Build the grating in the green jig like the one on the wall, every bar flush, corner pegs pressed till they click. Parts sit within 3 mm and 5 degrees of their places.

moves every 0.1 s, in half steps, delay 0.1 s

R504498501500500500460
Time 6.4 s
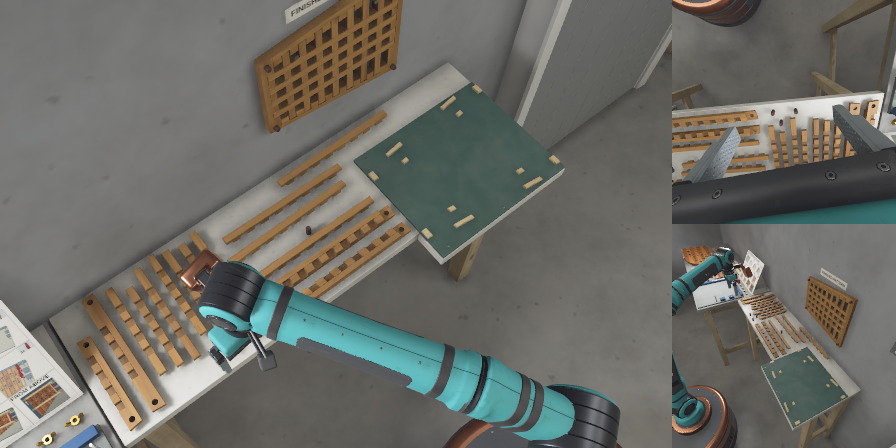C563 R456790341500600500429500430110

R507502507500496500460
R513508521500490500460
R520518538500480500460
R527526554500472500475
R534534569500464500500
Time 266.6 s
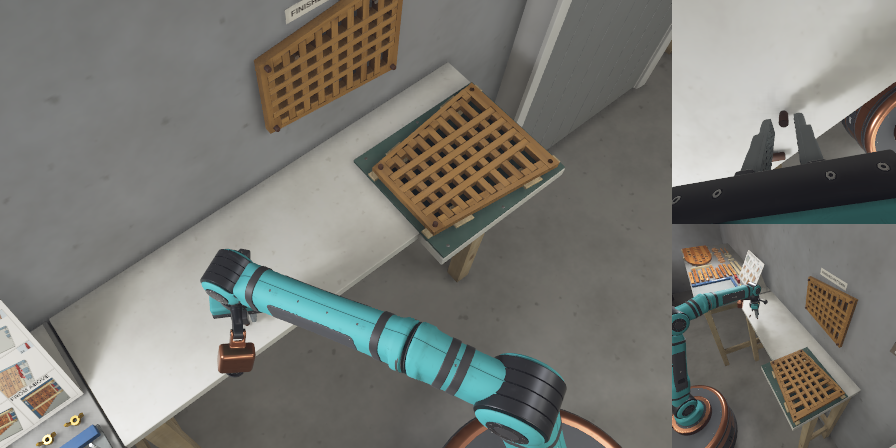C563 R443849373500600500599500513025

hold
R502498498500500500475
hold
hold
R502498500
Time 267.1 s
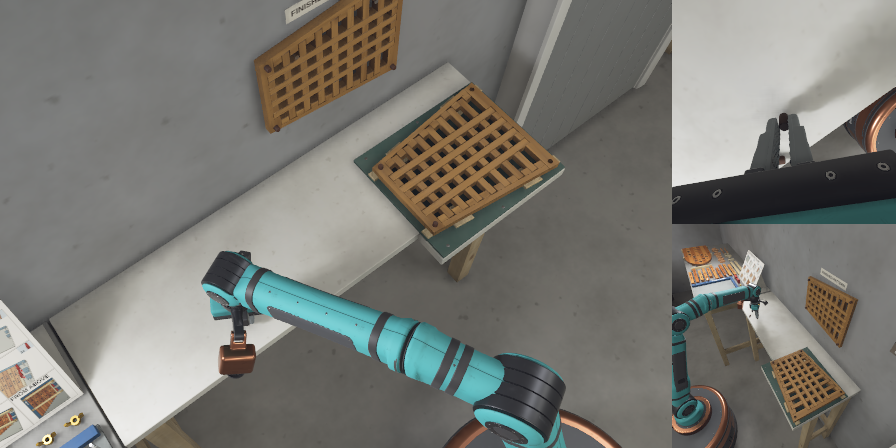C563 R443850373500600500599500513011

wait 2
R502480500
R504460501
R508430501500502502500
R515412505
R537402519500506502500
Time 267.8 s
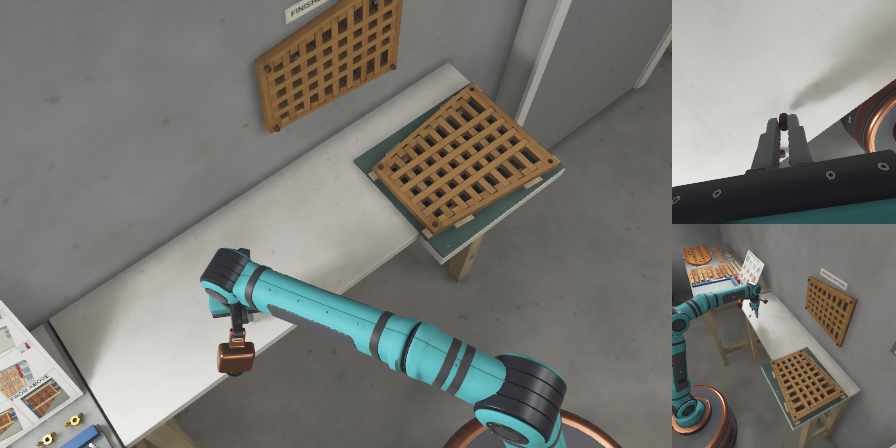C563 R444844373500600500599500513011

R563404534500508500500
R591424549500510500500
R609446558500510500500
R622470565500510500500
R628486568500510498500
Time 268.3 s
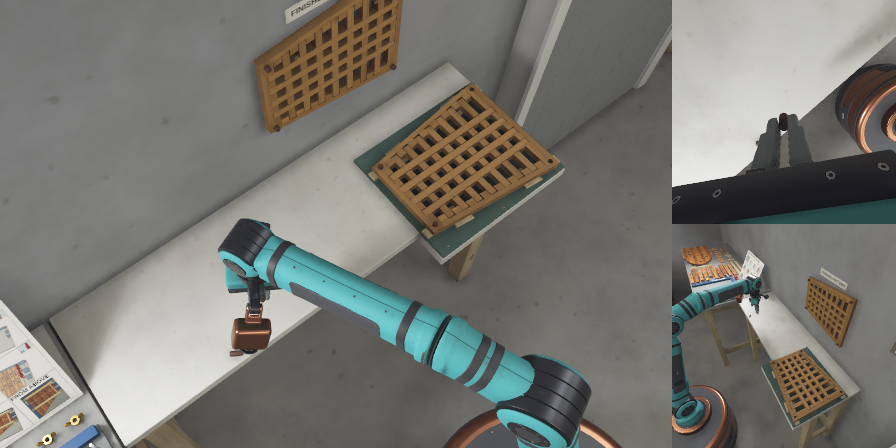C563 R458828381499600500600501507011

R630494568500510498500
R630498568500512498500
R630498570500512498500
R630498570500510498500
R630498570502510498500
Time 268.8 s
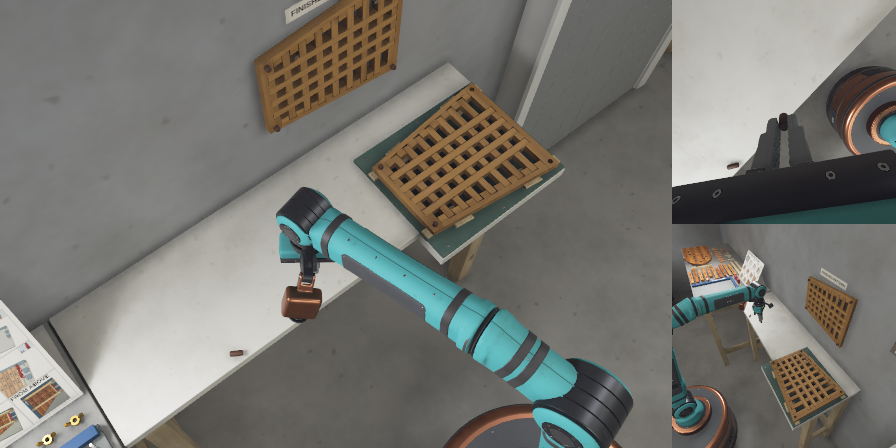C563 R484827395499600499600501499011

R630498568502510500500
R630498568502510500500
R630498568500510498500
R630498568500510498500
R630500568500512498500
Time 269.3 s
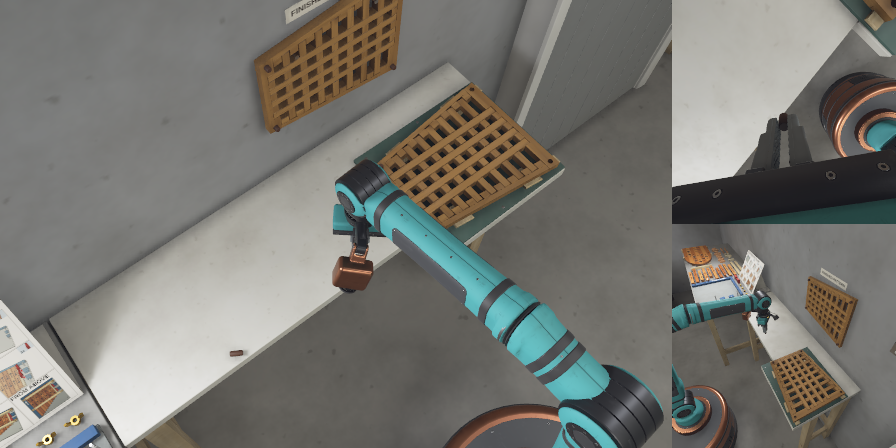C563 R510827410499600500600501493011

R630498570500512498500
R630498570502510498500
R630498568502510498500
R630498568502510498500
R630498568500510498500
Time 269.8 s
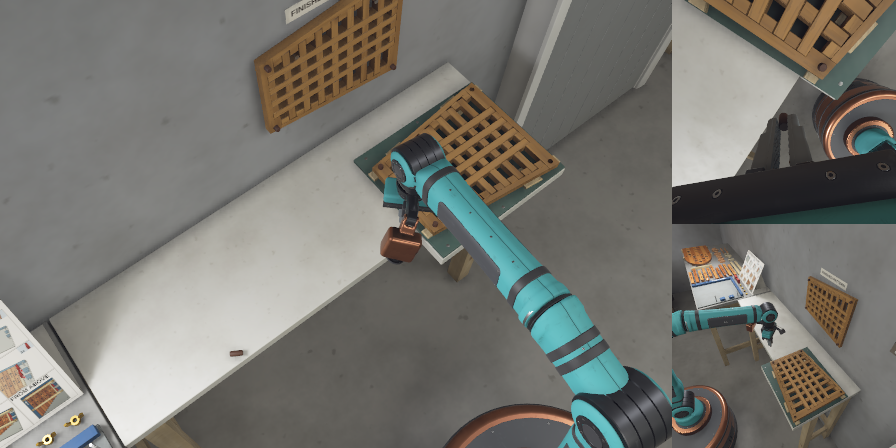C563 R536827424499600500599501485011

R630498568500510498500
R630500568500512498500
R630498568500512498500
R630498568500512498500
R630498568500510498500
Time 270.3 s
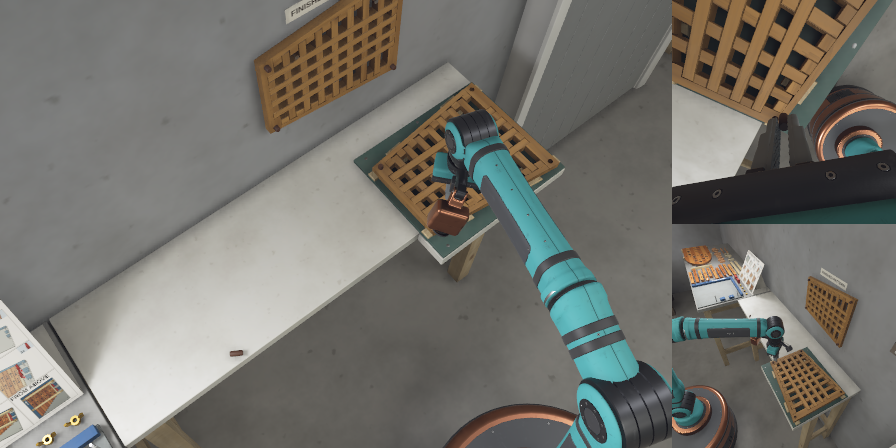C563 R562827439499600500598501478011

R628500568500510498500
R628498568502510498500
R628498570502510498500
R630498570502510498500
R630498570500510498500
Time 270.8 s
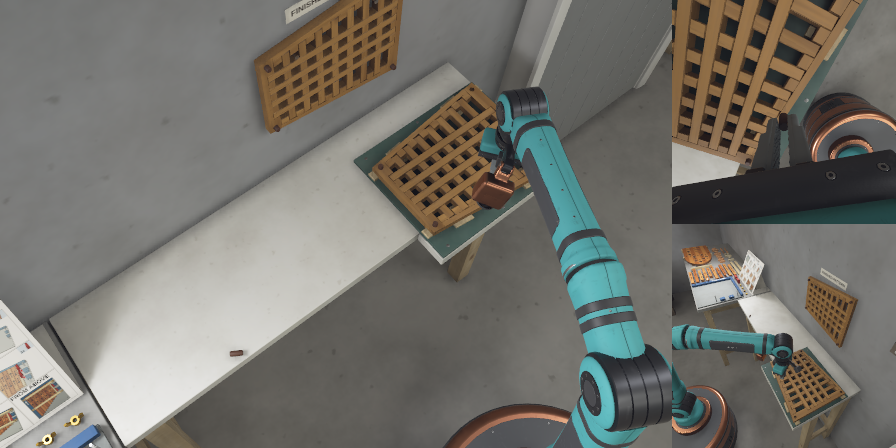C563 R588827453499600500596501471011

R628500568500510498500
R626504567500510498500
R620510564500510498500
R604520555500510498500
R584530544500508498500
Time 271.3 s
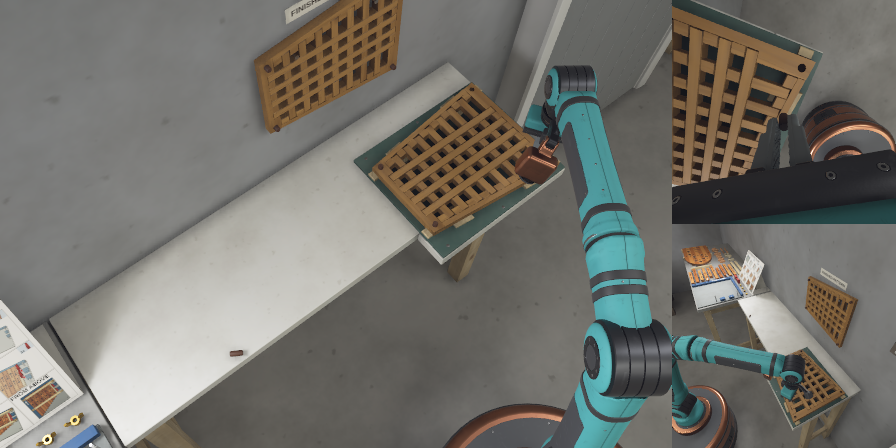C563 R613828467499600500594501465011

R552538526
R526538513
R510528502
R502514498
hold
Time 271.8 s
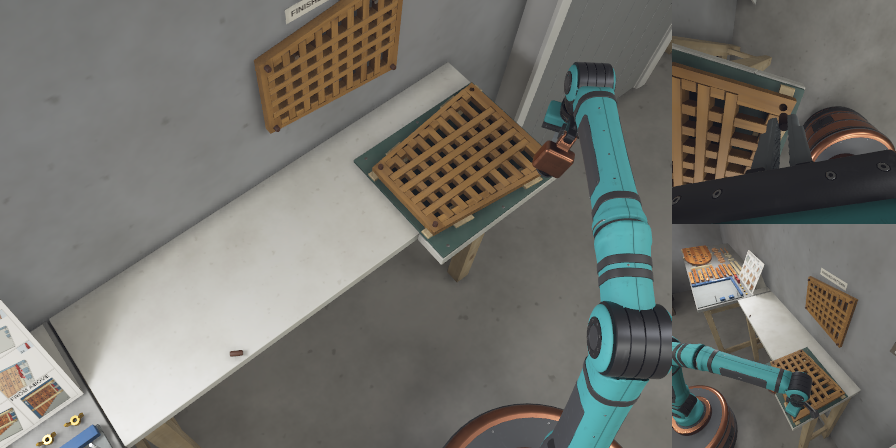C563 R621836472500600500592500462011

hold
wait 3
R496496497
R495496495
hold
hold
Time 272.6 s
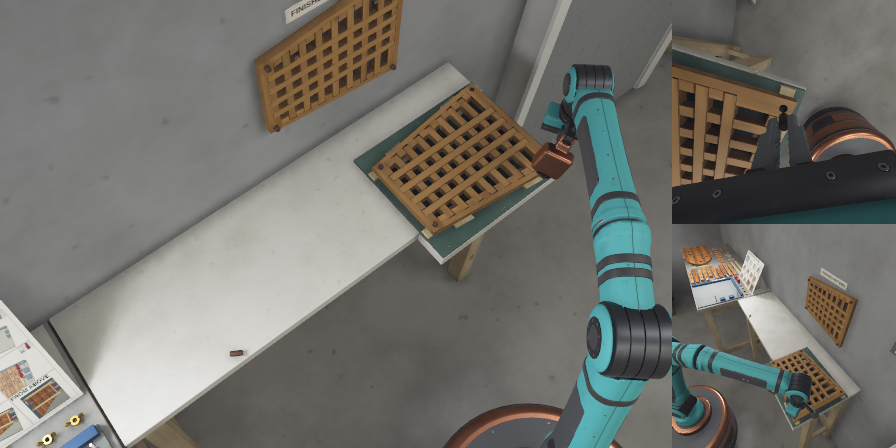C563 R621836472500600500592500462011

hold
R500498498
hold
R500506498
R500520498
R500532498
R498534498
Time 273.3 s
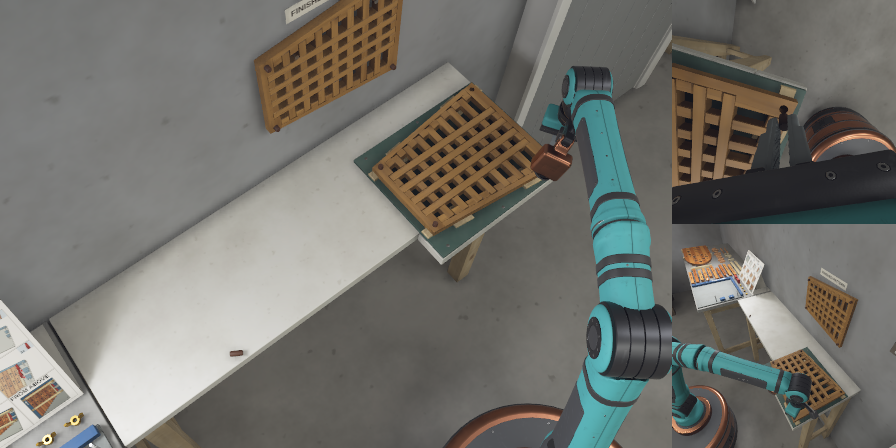C563 R621839472500600500592500462011

R498528498
R499520496
R500514498
R500510498
R500510498
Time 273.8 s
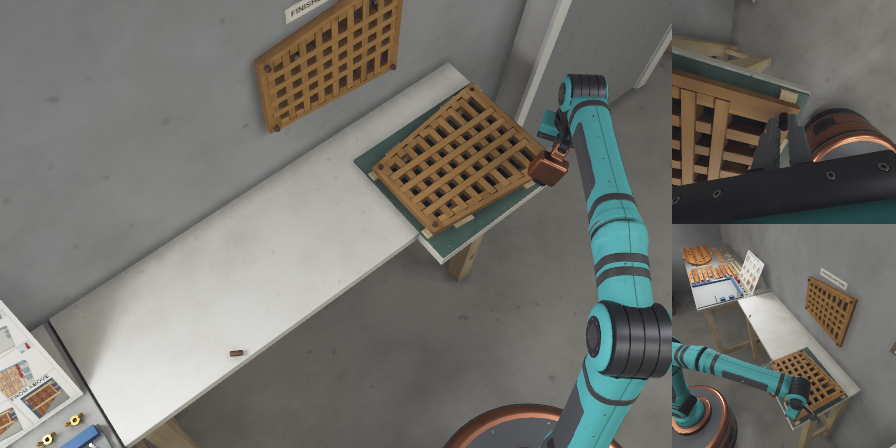C563 R621844472500600500592500462011

R498510498
R499508496
hold
hold
hold
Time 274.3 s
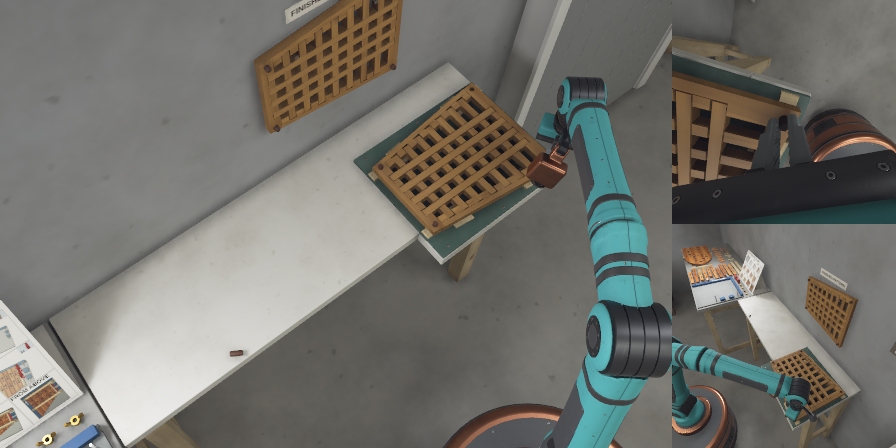C563 R621845472500600500592500462011

R500500498500500500511
hold
hold
hold
R501490496
R501476496
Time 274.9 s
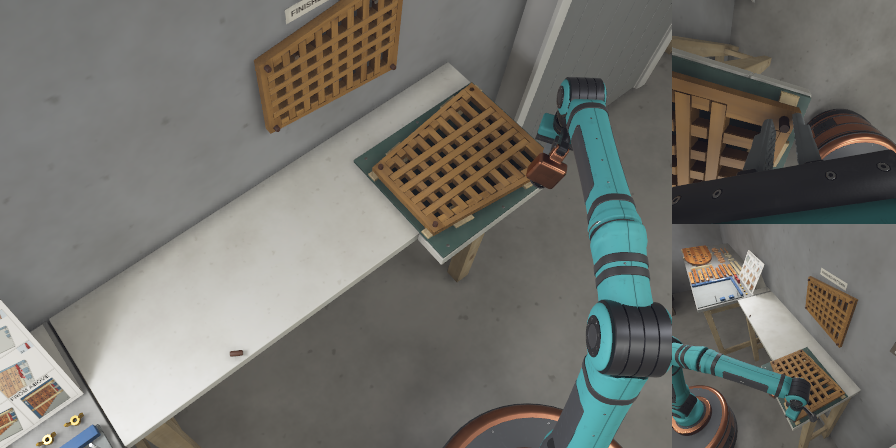C563 R621846472500600500592500462022

R501470496
R500474498
hold
hold
hold
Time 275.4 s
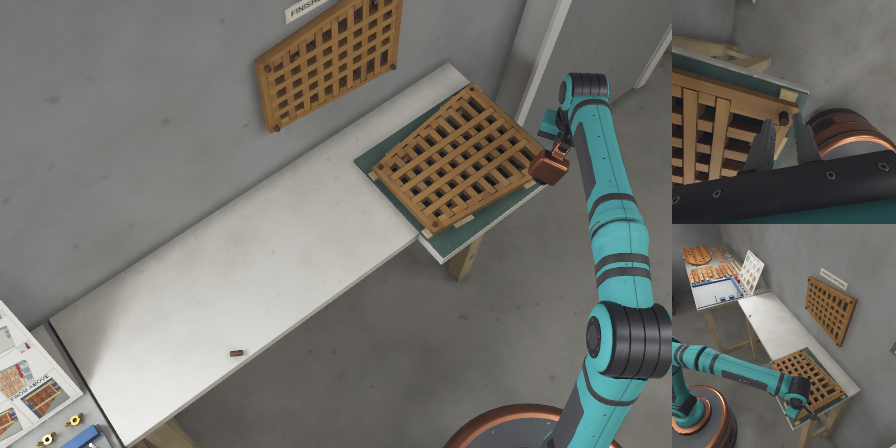C563 R621842472500600500592500462022

R499496496500500500478
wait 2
R500498498
hold
R500504498
R500510498
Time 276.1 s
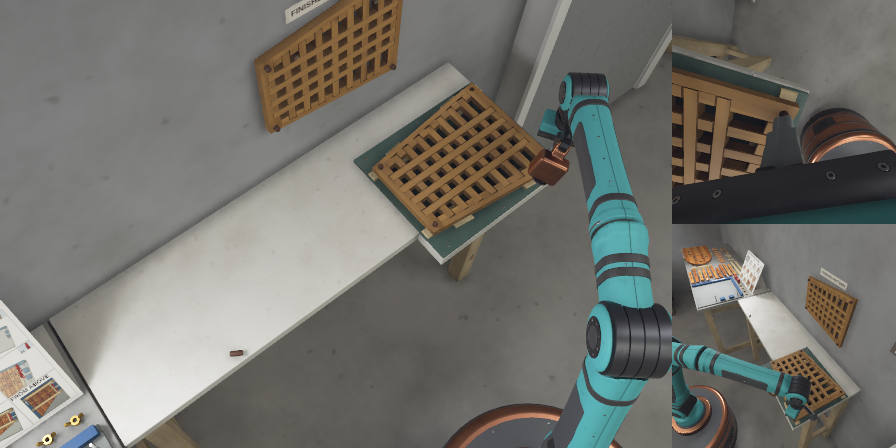C563 R621842472500600500592500462000

R500514498
R500512498
R500512498
R500512498
R500516498
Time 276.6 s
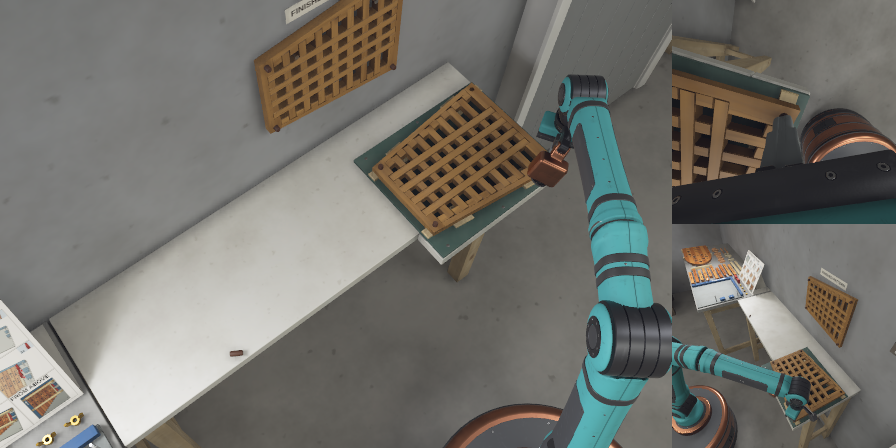C563 R621844472500600500592500462000

R500518498
hold
hold
hold
R500490498
R497470495500502500500
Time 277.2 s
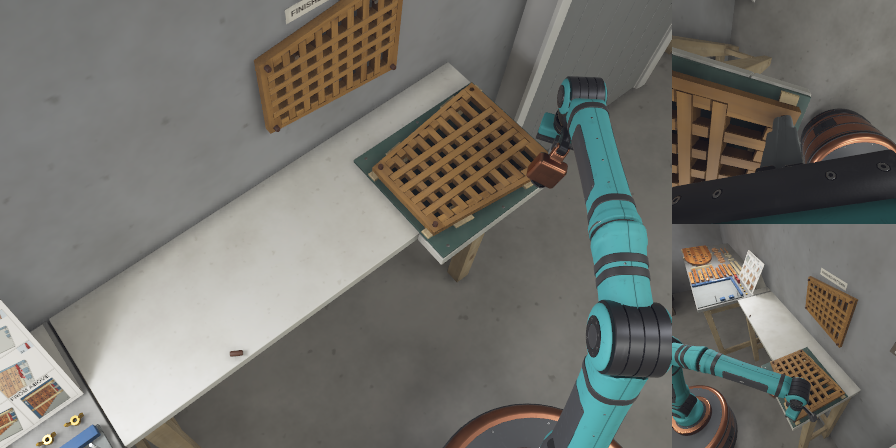C563 R621845472500600500592500462000

R482448485502504502500
R463434471501508506528
R432440449501514508500
R406458434498518512500
R386476421498520514500
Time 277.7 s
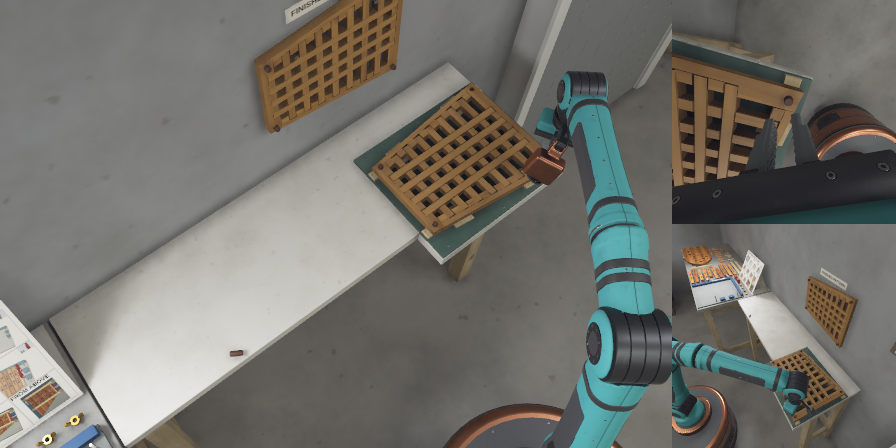C563 R614836467497600500590503457028

R377486415498520514500
R376492412497522516500
R374496410495522515500
R374498410495522515500
R374498410495520515500
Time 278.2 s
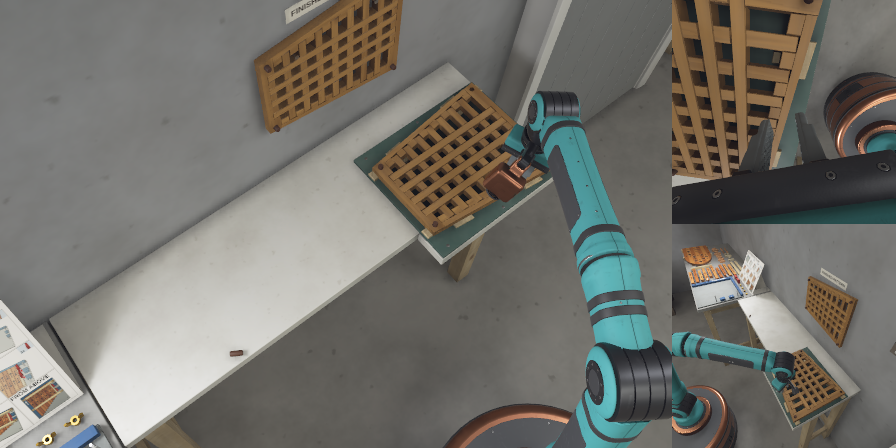C563 R589834450487599499582510444028

R374496412495520515500
R374496412495522515500
R374496412493522515500
R372496410493522515500
R372496410493520517500
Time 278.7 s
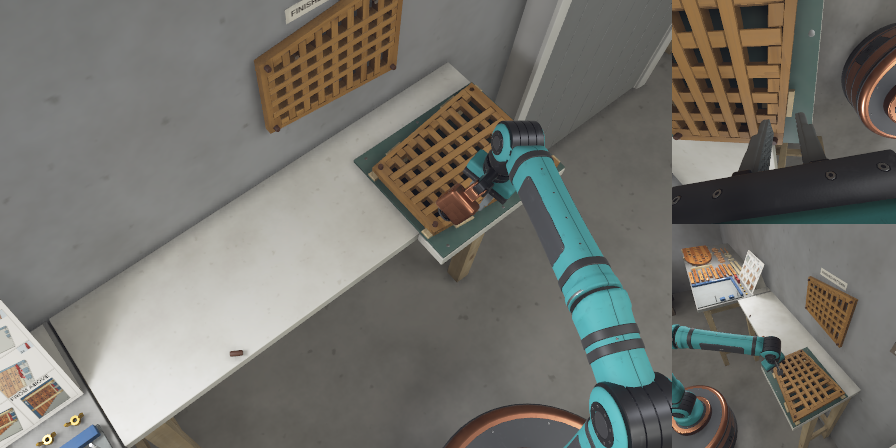C563 R564834433478598498571515432028

R374496410493520517500
R374496412491520517500
R374496412491520515500
R374498412491520515500
R374496410491520515500
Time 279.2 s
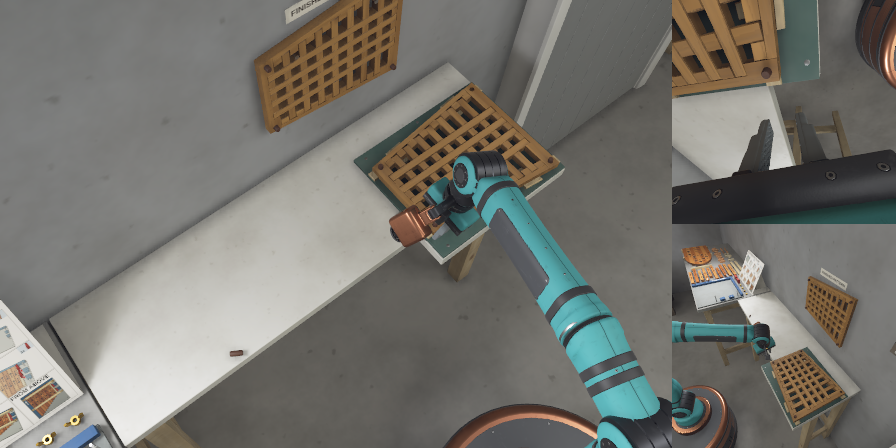C563 R539834415468595497559517421028

R374496410491520517500
R372496412491520517500
R374496412491520517500
R374496412489520516500
R374496410489518514500
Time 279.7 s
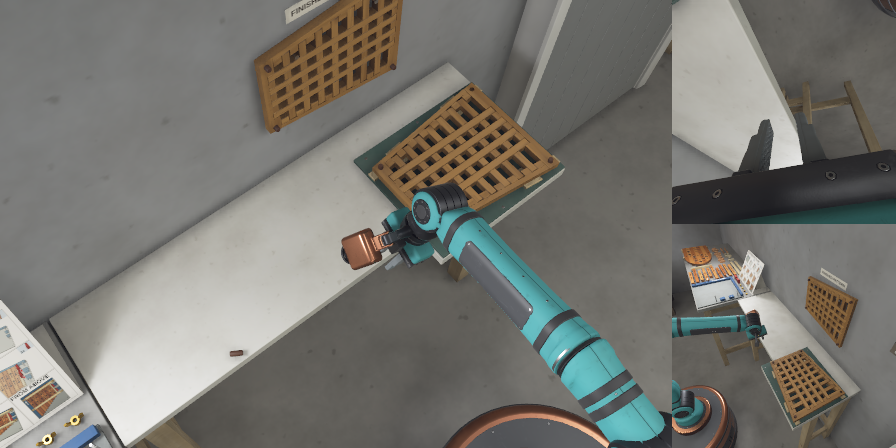C563 R513834397459591496545517412028

R374496412487518514500
R374496412487518516500
R374496412487520516500
R374496412487518516500
R374496412487518516500
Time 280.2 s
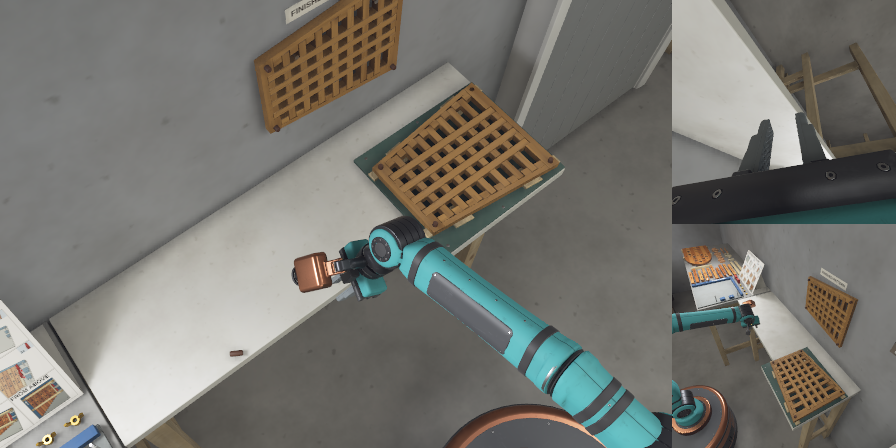C563 R488833380450587495532513406028

R373498414487518516500
R373502416487518516500
R374512420487518514500
R379522429485516514500
R392536446487514514500
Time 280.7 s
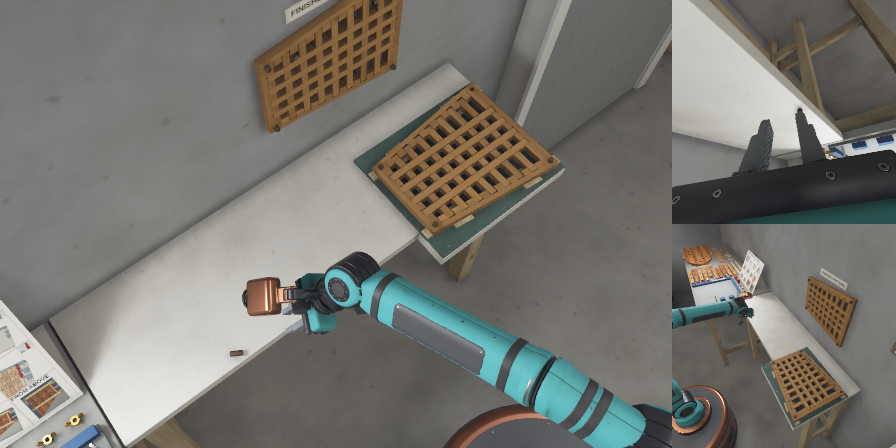C563 R462834363442581495518507402028

R409544461488512512500
R433544478492510509500
R453540488495506507500
R474526495
hold
